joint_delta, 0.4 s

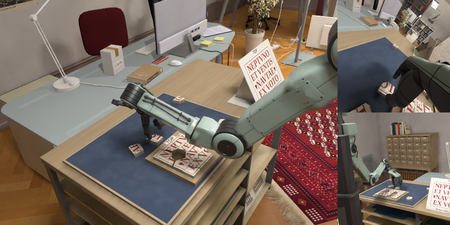R joints 8 32 78 -39 -109 82, 646 -210 69, 0 0 -100, -25 -97 0, 34, tips 19 19 149, 19 93 150, 8 52 90, -13 48 80. Torso joints 675. Base. Camera 275 681 777, 27 -79 -55, -96 -29 -5

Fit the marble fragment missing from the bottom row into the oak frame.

R501498479508512517501t500500500i500500500m500500500r500500500 B500500500
